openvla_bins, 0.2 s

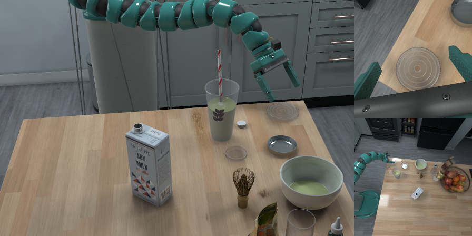R 329 -85 1598, 47 88 -1, -75 40 -53, 110. Camera 928, -4 -83 -56

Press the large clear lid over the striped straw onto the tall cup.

128 143 139 128 128 128 254
